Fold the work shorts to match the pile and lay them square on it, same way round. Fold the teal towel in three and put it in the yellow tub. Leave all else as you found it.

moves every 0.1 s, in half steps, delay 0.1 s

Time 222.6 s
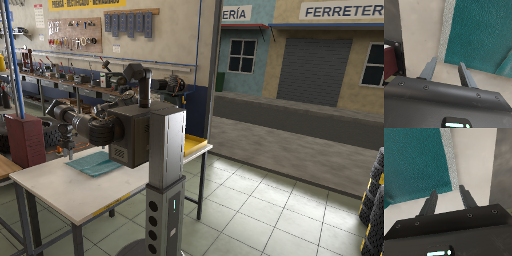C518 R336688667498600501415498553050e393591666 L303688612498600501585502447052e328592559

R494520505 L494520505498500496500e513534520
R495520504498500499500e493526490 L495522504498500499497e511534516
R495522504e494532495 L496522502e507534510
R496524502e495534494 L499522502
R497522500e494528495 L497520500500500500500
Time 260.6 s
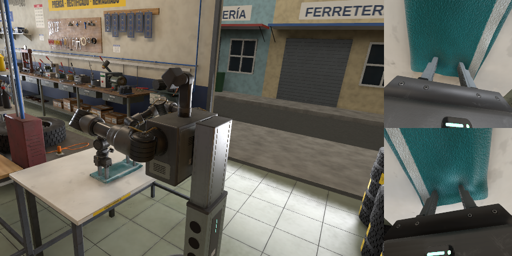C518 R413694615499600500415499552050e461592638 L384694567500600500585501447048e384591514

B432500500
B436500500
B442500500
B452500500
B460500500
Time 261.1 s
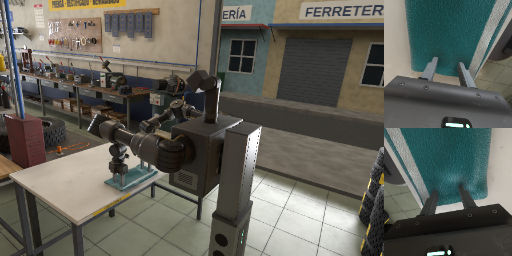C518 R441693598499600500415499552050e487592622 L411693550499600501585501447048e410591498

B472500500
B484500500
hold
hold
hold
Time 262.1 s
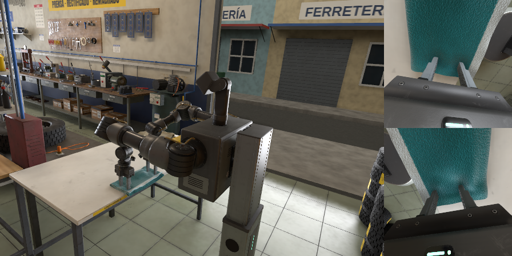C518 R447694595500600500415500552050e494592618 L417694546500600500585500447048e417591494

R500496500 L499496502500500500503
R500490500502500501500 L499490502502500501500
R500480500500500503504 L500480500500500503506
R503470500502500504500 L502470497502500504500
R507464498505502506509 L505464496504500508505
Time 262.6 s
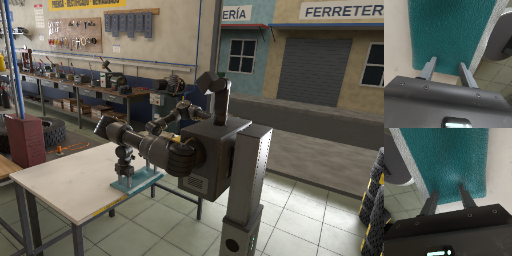C518 R447690595498600501415498552053e495590619 L417690547498600501585502447055e417588493

R509464494509502512500 L506462495508500513500
R508464493510500517504 L508466496510500517504
R510468493511500518500 L510470493511500518500
R512474494511500516500 L512474494511500516500
R510482493509500512500 L510480493509500512500
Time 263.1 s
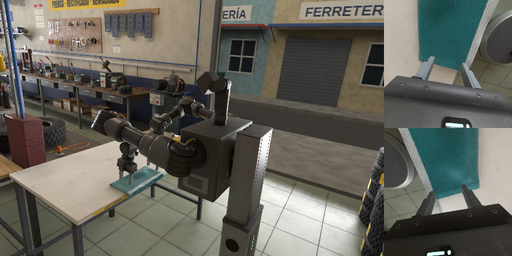C518 R449682593486599509416484552063e499584622 L419683545486599508584516448064e416582489

R506488495506500509500 L508486496507500508500
hold
hold
hold
R501500498
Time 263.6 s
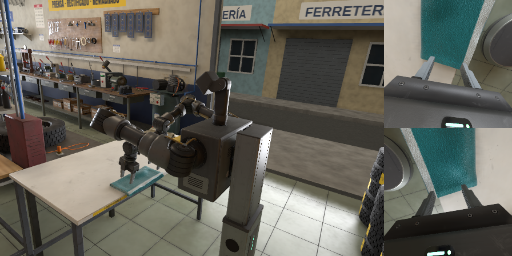C518 R450681593482598511417479552063e500583622 L420681545482598511583521449064e415580488

R501500498
L501500498 B492500500
B478500500
B461500500
B450500499
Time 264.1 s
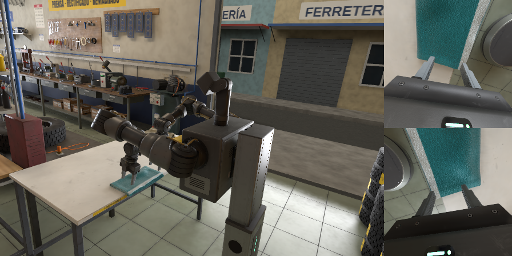C518 R456682589483598510417480552063e506583618 L426682541483598511583520448064e422580484

B445500499
B447500499
B457500500
L492508504 B472500500
L491508506498500499500
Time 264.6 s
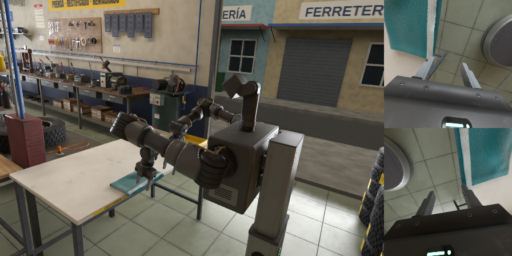C518 R478680576482598511417479552063e527583606 L448680528482598512583521448064e442580472

hold
hold
hold
hold
hold
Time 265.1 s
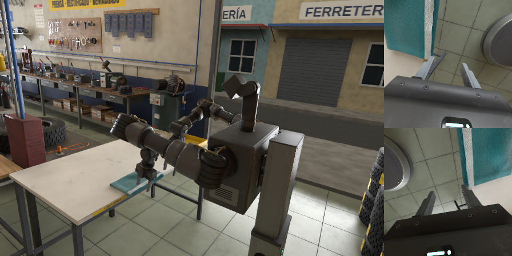C518 R477681576482598511417479552063e527583606 L448681528483598511583521448064e442580472

hold
hold
R499504502504500505503 L497504500504500505503
R497506500508500513504 L497506500508500513504
R496512502513500520500 L494512501513500522500
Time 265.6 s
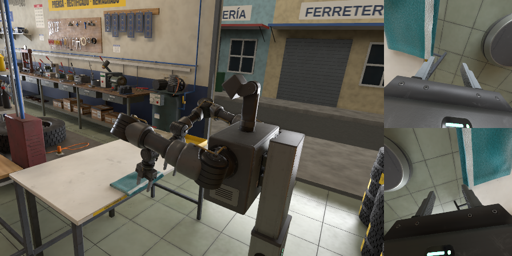C518 R477682576479597513418475551067e527583606 L447681528479597513582524449067e442581472

R492514504516500525500 L493514502515500526500
R491518506518500529500 L489518504518500529500
R491518506518500529504 L489518504518500529504
R491518506518500529500 L489518504518500529500
R491518506518500529500 L491518506518500529500
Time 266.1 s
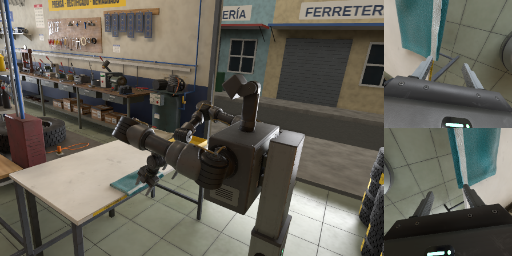C518 R475685578459587526426451546071e525588605 L445685529458587526574549454072e443585476

R489520504518500529500 L490520507518500529500
R488522506517500528504 L490522507517500528504e509556524
R484524508518500526500 L487524508515500526500e509562522
R483526512516500525500e495564494 L483526510516500525500e512558521
R480524513516500525500e497566498 L479526512516500525500
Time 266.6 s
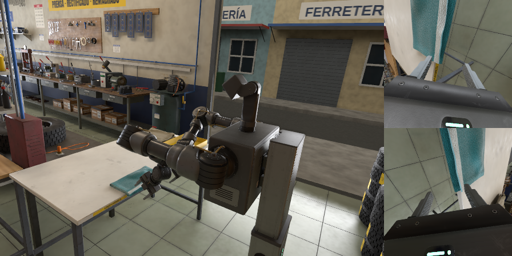C518 R471691579441572537439430538075e521599601 L442691531441572537561570462076e446597481

R481524516515500524500 L478522516515500524500
R476518515513498520500 L477516518513500520500
R474514515511500516503e506530502 L475512516510500517503e502544501
R470508517508500513500e510518507 L471510516509500514500e492538484
R471506518506500512500e506504505 L470508517507500510500e488532476
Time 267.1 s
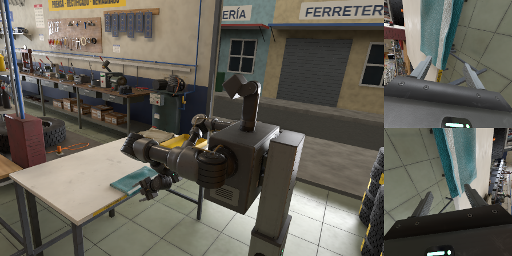C518 R466695583431558543451418531078e522609601 L436695535430558543549582469079e448607483

R470502520506500509500e499492502 L468502519506500509500e487520478
R470498520506500509500e498490499 L471500518504500508500e486516479
R472498517505500506500e498492499 L472498517505500506500e492510484
R476498515504498505500e500492500 L475498514504500505500e493500490
R480498510502498504497e500494500 L480498513503500502497e495496494
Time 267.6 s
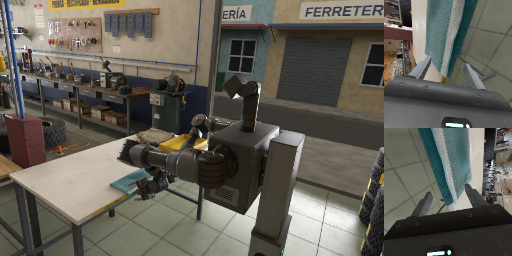C518 R459695587427551545456414527078e521607601 L429695539427551545544586473079e445610479

R486498509500500503497e502496501 L486498509503502502497e493496492
Re500498500 L494498505502502501497
L497498500
L500498500500500500500
hold
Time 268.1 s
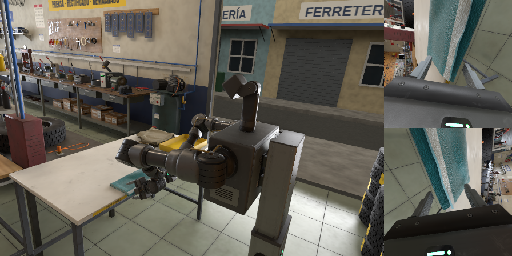C518 R457695588427550546457414527075e522607601 L427695540427550546543586473076e445610478

L502500501
R500500500
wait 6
R500500500500500500491 L502500501500500500491
Re507506508 Le498508493
L500498500
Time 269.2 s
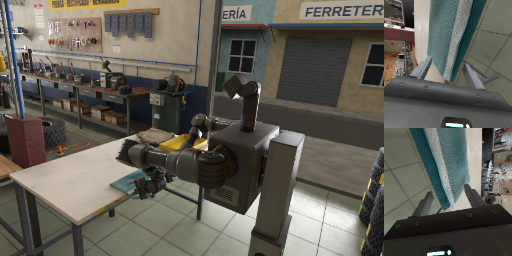C518 R457695588427550546457414527075e522607602 L427695541426550546543587473076e445610478

hold
hold
hold
R500498500500500500491 L500500500500500500490
hold
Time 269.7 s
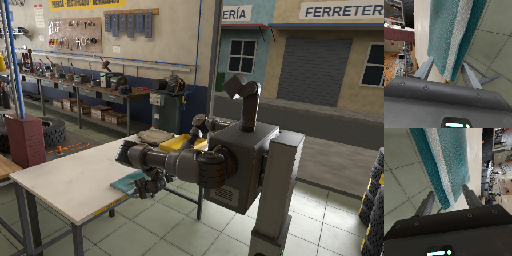C518 R457695588427550546457414527060e522608602 L427695540426550546543587473060e444611477

hold
hold
R500498500500500500490 L500498500500500500491
hold
hold
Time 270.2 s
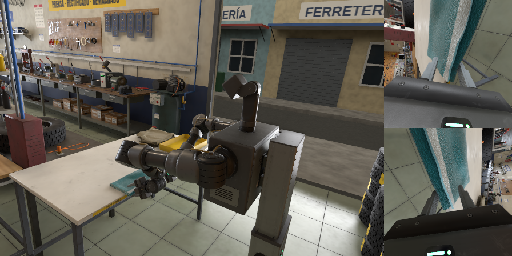C518 R457695588427550545457414527047e523608602 L427695541426550546543586473048e444610477

hold
R500500500500500500491 L500500500500500500490
L500498500
R500498500
hold
hold
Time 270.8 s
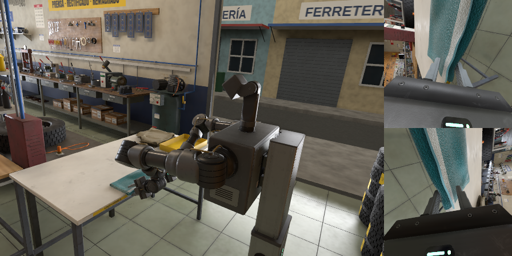C518 R457695588427551545457414527038e523608602 L427694541427550546543586473038e444610477

hold
R500500500500500500490 L501500498500500500491
hold
hold
hold
hold
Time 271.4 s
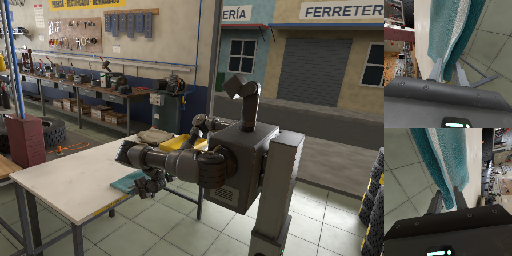C518 R457695588427551545457414527028e523608602 L427694540427550546543586473029e444610477

hold
R500498500502500501490 L500498500500500500490
hold
hold
hold
R503500500498500499490 L500500500500500500490
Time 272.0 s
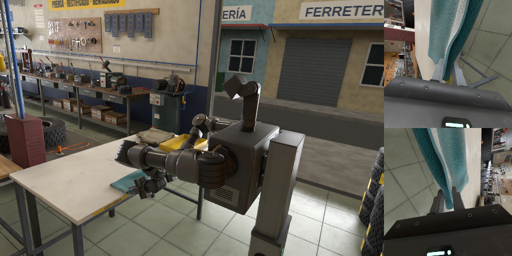C518 R457694589426550546458413526020e522608602 L427694540427550546543586473020e444610477

hold
L500498500
hold
R500498500500500500492 L500498500500500500493
L500500500500500500493
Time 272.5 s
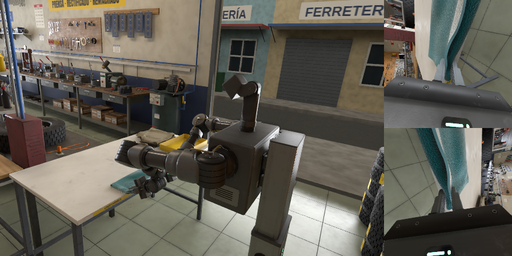C518 R457694588427550545457414527014e523607603 L427694541426550546543587473011e444610477

R500498500500500500493 L500500500500500500494
R500500500500500500493 L501500498500500500494
R500500500500500500494 L501500498500500500495
R500500500500500500494 L501500498500500500495
R502500501500500500495 L500500500500500500495
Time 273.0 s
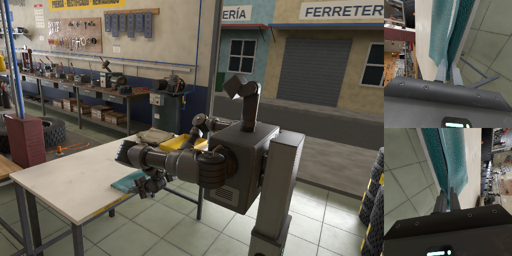C518 R457694588426550545458413526009e523607603 L428694541426550546542587474010e444610477

R502502501500500500495
R500502500498500499495
hold
hold
R498488503498500496500 L497488500498500496500
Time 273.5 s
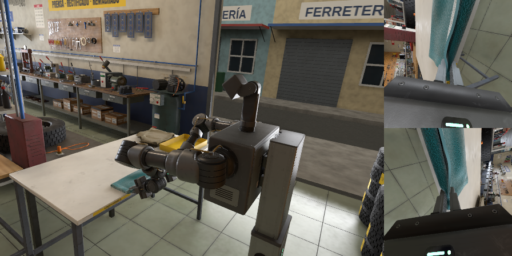C518 R457694588426550545457413526009e523607603 L428694541426550546542587474010e444610477

R495474504496500495500 L495474504495500494500
R491454506494502491500 L491454506493498490500
R491444506492502487500 L490444507491498488500
R488436506491500486500e514462521 L490436507491500486500e486442485
R488436506491500486500e506448509 L488436506491500486500e490436490
